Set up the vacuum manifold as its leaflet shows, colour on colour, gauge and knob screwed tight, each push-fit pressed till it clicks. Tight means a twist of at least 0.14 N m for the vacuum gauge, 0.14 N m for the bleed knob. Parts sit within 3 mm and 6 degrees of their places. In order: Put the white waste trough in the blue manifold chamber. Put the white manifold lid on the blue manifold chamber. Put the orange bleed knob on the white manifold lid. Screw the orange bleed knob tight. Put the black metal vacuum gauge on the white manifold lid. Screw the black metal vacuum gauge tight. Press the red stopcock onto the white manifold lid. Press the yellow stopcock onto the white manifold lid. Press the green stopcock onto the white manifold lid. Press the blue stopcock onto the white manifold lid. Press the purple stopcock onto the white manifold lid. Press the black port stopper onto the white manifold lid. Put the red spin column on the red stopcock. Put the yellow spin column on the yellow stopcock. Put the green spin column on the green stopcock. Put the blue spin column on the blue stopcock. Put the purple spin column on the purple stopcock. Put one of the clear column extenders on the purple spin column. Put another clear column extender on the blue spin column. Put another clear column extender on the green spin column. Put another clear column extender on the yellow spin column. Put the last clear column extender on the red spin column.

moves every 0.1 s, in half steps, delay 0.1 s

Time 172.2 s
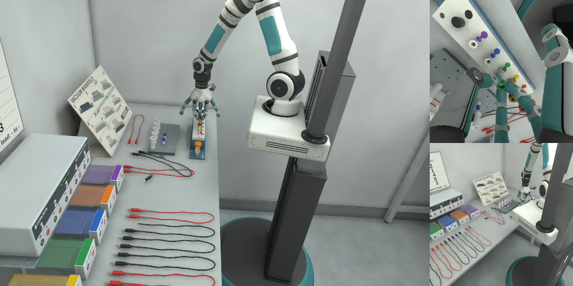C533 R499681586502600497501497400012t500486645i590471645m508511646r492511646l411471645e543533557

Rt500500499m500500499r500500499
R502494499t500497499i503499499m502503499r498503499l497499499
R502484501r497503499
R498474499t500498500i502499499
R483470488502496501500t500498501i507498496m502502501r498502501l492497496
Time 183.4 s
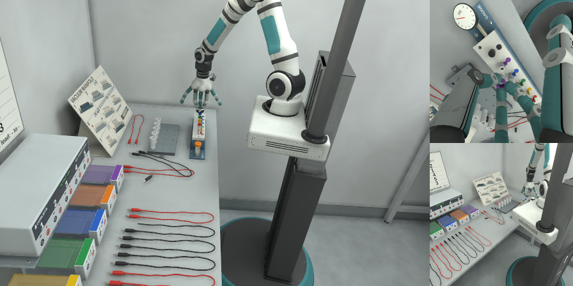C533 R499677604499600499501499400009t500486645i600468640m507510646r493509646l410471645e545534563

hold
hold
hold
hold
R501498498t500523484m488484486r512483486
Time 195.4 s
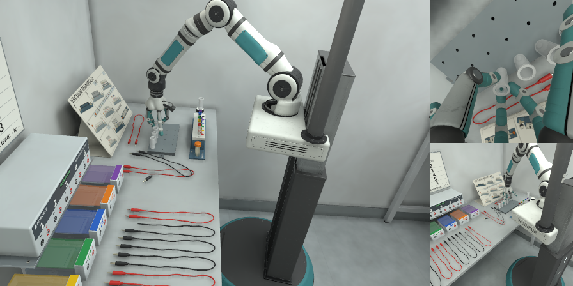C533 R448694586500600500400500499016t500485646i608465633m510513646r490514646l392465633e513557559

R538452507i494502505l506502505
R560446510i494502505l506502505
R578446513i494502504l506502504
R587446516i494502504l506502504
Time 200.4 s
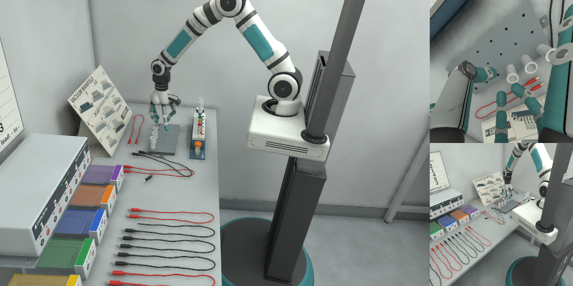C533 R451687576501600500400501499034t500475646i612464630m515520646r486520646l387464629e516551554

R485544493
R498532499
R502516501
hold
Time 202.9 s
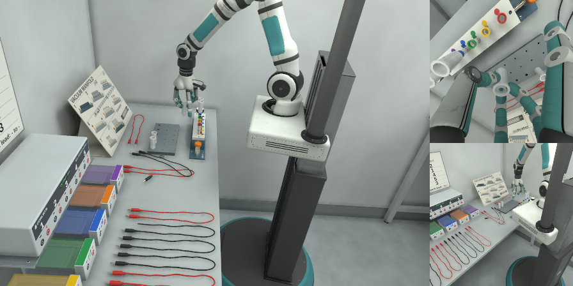C533 R484663583499600500400499499016t500484644i593470644m509513645r490513645l408470644e549529549

R580462518i499500500l501500500
R565494513
R545524509i498501501l501501500
R521534506
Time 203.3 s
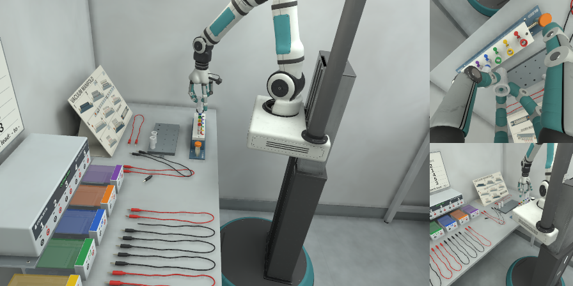C533 R498661586500600500400500499016t500484644i592470644m509513645r490513645l410470644e558526546

R508528502
R502516501
hold
hold
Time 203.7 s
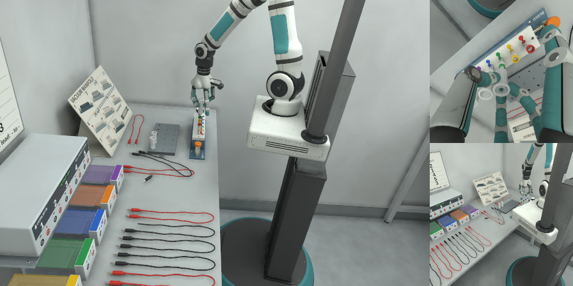C533 R499665586500600500400500499016t500484644i589471645m509513645r490513645l411471645e556527548

hold
R500500500499500502500t500527480m484477481r517479482
Rt500529477m483476479r518477480
R501504498
R501506498t500529477
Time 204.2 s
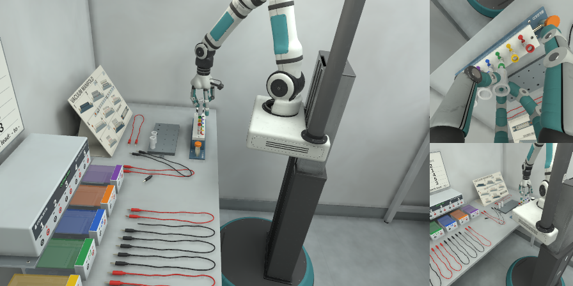C533 R499665586499600500400499499015t500485644i589471645m509513645r491513645l411471645e555527548

R502512501
R502518501
R502520501
R502518501
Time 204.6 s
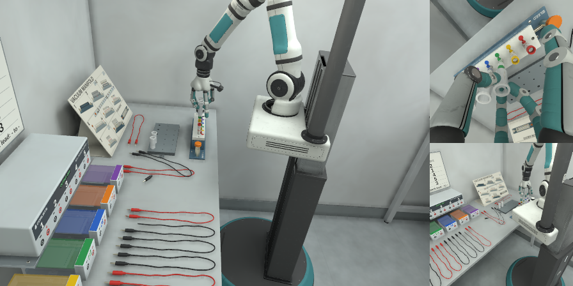C533 R499668586499600500400499499015t500485644i589471645m509513645r491513645l411471645e553528550

R504522499
R504526499
hold
R504524499
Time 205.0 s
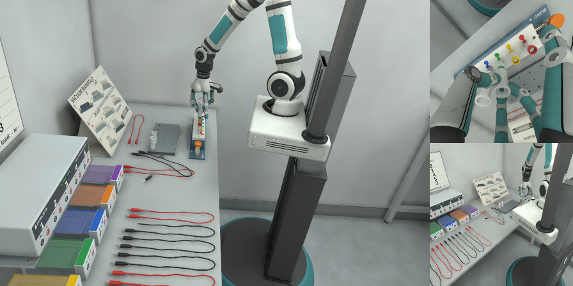C533 R498669586498600500400498499015t500486643i589471645m509513645r491513645l411471645e552528550

hold
hold
R504508499t500515490m491487491r509487491
R504494499t500500501m500499500r500499500
R502494499t500500499m500501500r500501500
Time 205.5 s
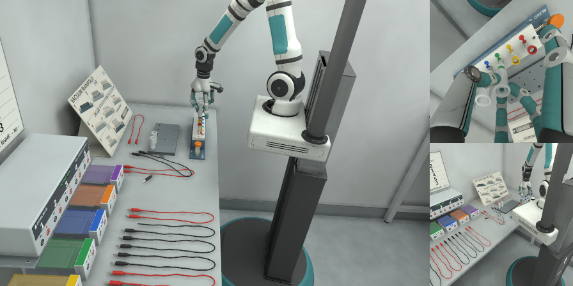C533 R499668586499600500400499499017t500484644i589471645m510513645r491513645l411471645e553528550

Rt500500499
R502496501m500500499r500500499
R502492501t500500499m500500499r500500499
R502482501t500498499m501502499r499502499
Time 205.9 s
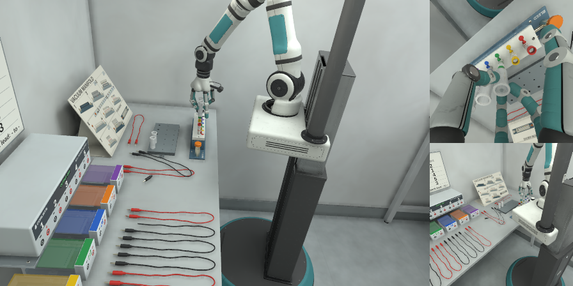C533 R499668586499600500400499499020t500482644i589471645m511515645r490515645l411471645e554527549

R500470500
R494452498m501502500r499502500
R484442491
R456470478t500498502i511496494m502502501r498502501l489496494
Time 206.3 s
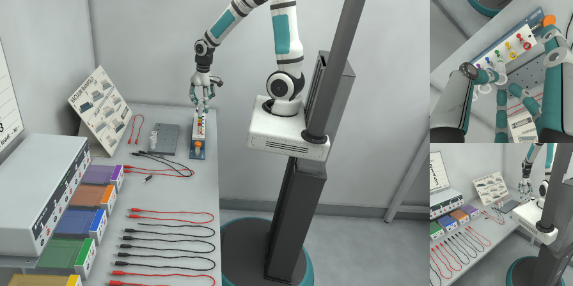C533 R497658585499600500400499499025t500480643i589471645m512517645r489517645l411471645e559525545

R426506467t500497503i516495490m502503502r497503502l484495491
R415538464t500496503i516495489
R415554464t500497502i512496491m502502501l488496491
R419560465i509497492l491497492
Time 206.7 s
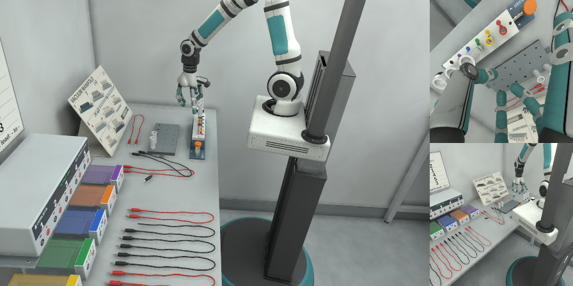C533 R479664578500600500400500499032t500477646i606466635m514520647r486520646l395466636e545530548

R421560466t500498500i506498495l493497494
R421560464t500499500i504499497l495498496
R421560464
R422560466
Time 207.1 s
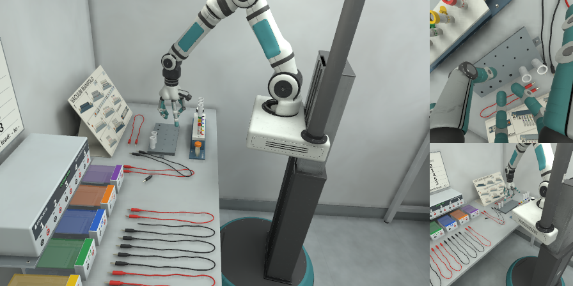C533 R464676571500600500400500499034t500475646i613464629m515520647r486520647l387463629e531537549

R428562470
R445562475
R463558483
R483544493
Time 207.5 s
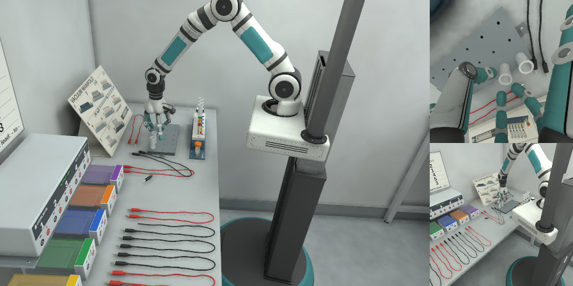C533 R448692564500600500400500499034t500475646i613464630m515520647r486520647l387463629e514552548

R498530499i500500499
R504516501
R501504502500500500500i501499499
R501498502i504498496
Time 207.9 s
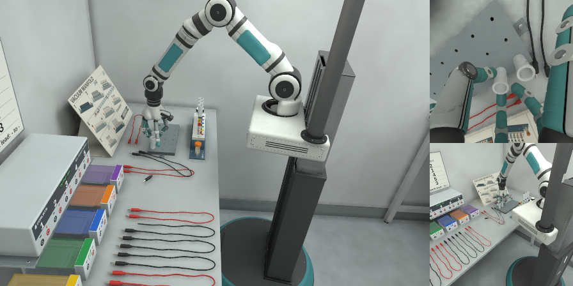C533 R448696564500600500400500499034t500475646i610465632m515520647r486520647l387463629e511554549

Ri504499496
Ri501500499
hold
R502500501t500503500m498497500r502497500
R504504501t500507500m496494500r504494500
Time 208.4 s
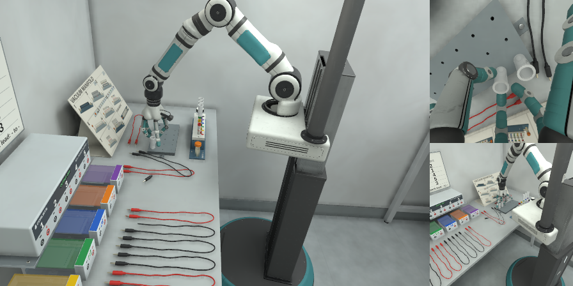C533 R448696564500600500400500499034t500475646i613464629m515520647r486520647l387463629e511555549

R504504501t500510500m494492500r506492500
Rt500505500m497496500r503495500
Rt500505500m497495500r503495500
Rt500505497m497496497r503495497
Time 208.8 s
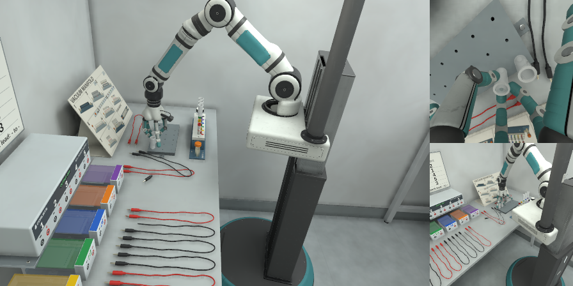C533 R448697564500600500400500499019t500482647i613464629m511514647r490514648l387463629e511555549

R502492501t500515491i496501504m492489492r508489492l503501503
R502480501t500522485i494502505m488484487r513483486l506502505
R510466503t500522485i494502505l507503506
R523454507t500523484i494502505m488484487r513483486l506502505
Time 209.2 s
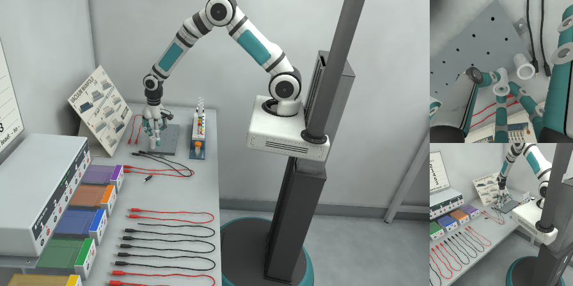C533 R448693564500600500400500499016t500484646i607465634m510513646r491513646l393465634e513552549

R543446511i494502505m487483487r513482486l506502505
R560440516i494502505l506502505
R571438520t500522485i494502504l506502504
R577440521
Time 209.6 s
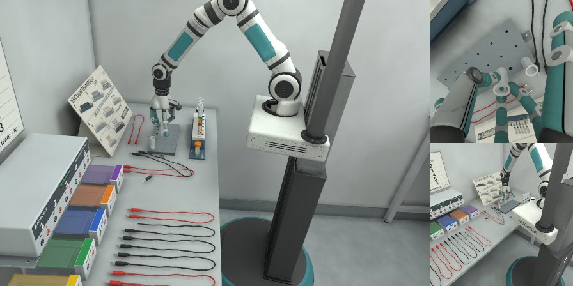C533 R460681567499600500400499499016t500485646i601467639m510513646r491513646l399467639e525541548

R581440522
R581440522i496501502l504501502
R581440522i495502503l505502503
R580442520
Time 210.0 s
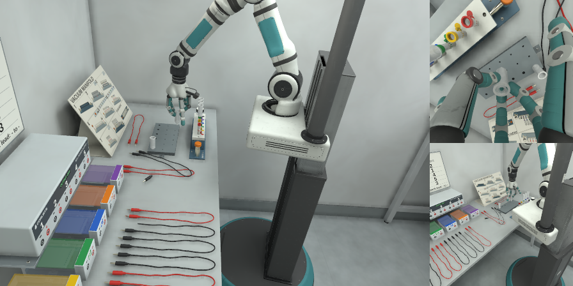C533 R476669571499600500400499499016t500485646i597469641m510513646r491513646l403469641e539533547

R582446520i495501502l505501502
R583452523
R573476520i497501501l503501501
R554512514i497501501l503501501
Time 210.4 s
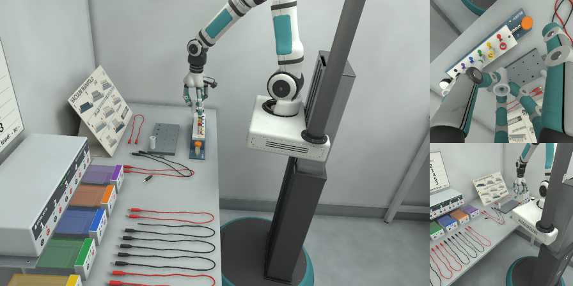C533 R495658576499600500400499499016t500485646i591470644m510513646r491513646l409470644e560525542

R533532510
R513532504
R504522501
hold
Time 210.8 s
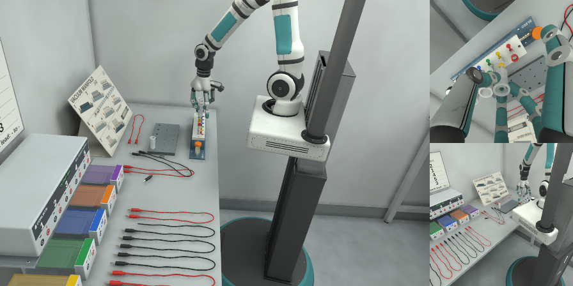C533 R499665577500600500400500499016t500485646i589471645m510513646r491513646l411471645e558526544

hold
hold
R500502500501500502500t500527480m484479483r515477481
R500506500t500528479m484478482r516476480
R502512501
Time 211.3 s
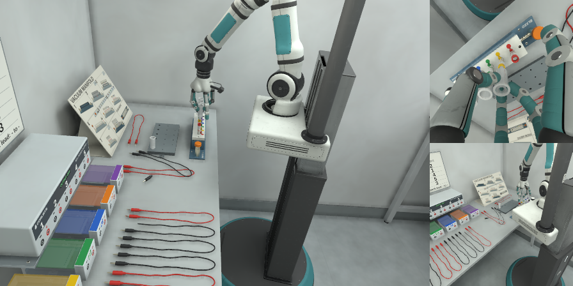C533 R499666577499600501400499499016t500485645i589471645m509513646r491513646l411471645e557526544

R502516501
R502520501
R500520500
R502522501t500528479m483478481r517476479
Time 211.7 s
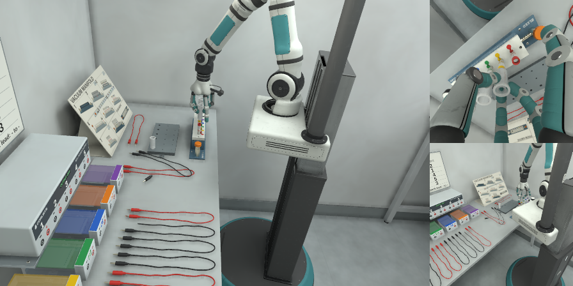C533 R499668577499600501400499499015t500485645i589471645m509513646r491513646l411471645e555526546

R502526501t500529477m483476480
R504526499t500530476m482476479r518475478
R504524499m482475479
Rt500530476m482475478
